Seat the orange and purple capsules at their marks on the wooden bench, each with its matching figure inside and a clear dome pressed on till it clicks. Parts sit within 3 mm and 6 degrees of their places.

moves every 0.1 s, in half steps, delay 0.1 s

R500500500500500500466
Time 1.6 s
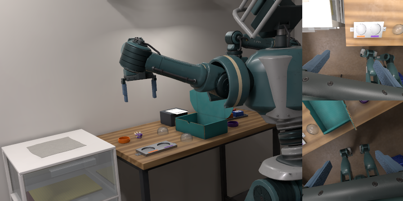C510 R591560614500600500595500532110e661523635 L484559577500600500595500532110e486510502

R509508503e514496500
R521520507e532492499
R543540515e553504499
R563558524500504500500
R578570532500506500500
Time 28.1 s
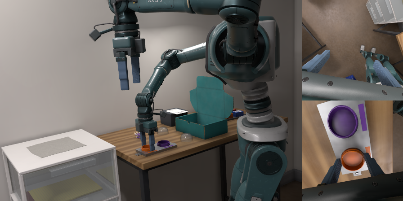C510 R488618595500600500554500416067e524525650 L483529469500600500521500598110e548481433

hold
hold
R500490500
R500472500
R496454513500506502500
R492444536500518502500
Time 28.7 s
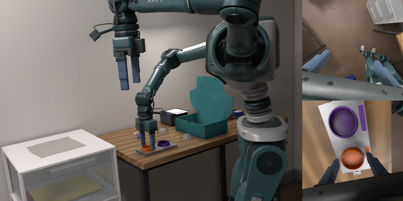C510 R488613596500600500553500415068e524522652 L483529469500600500521500598110e548481433

R485448559500534500500
R482466576500550500500
R481484584500560500500
R478494589500562500500
R478498589500562500500
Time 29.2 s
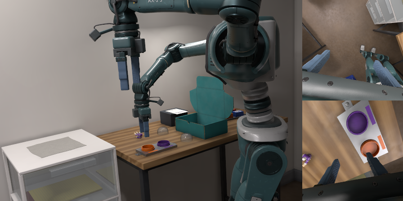C510 R483604615500600500511500401068e531517664 L483529469500600500521500598110e548481433

R480500586500560500500e525494528
R480500588500562500500
R478500589500562500500
R480500588500558500500
R480500586500552502500
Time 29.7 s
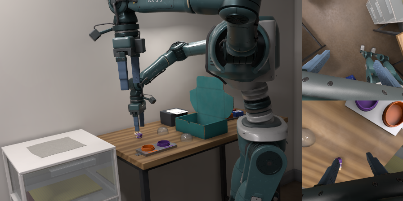C510 R478605636500600500461500408068e538517670 L483529469500600500521500598110e548481433

R483506572500538502500
R491518542500518500500
R495520517
hold
R498502500
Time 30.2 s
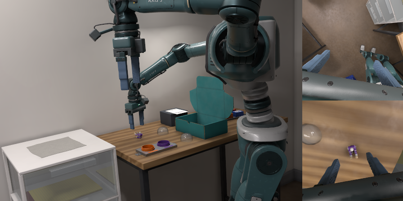C510 R474607649500600500441500419068e539520671 L483529469500600500521500598110e548481433

hold
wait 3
R502500498
hold
hold
hold
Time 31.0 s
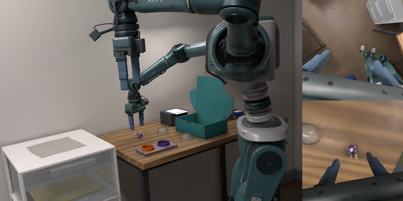C510 R475607649500600500442500419068e539520671 L483529469500600500521500598110e548481433

R498520502500500500474
R496536503
R498542500
R498534500
R500520500
